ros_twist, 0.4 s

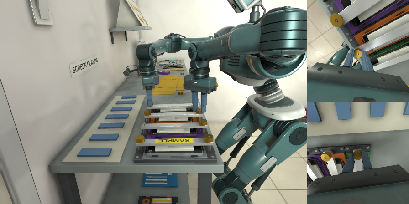R 491 85 54, -1 0 -100, 4 -100 0, 23. L 308 202 55, -1 0 -100, 66 -75 0, 23. Base. Camera 487 897 343, -1 -94 -34, -100 4 -7

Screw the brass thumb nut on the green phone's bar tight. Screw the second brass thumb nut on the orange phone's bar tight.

right_twist: {linear: {x: 0.000, y: 0.000, z: 0.000}, angular: {x: -0.01, y: -0.01, z: -2.21}}
right_gripper: {position: 0.013}
left_twist: {linear: {x: -0.002, y: -0.001, z: 0.000}, angular: {x: -0.01, y: -0.03, z: -2.22}}
left_gripper: {position: 0.013}
cmd_vel: {linear: {x: 0.000, y: 0.000}, angular: {z: 0.000}}
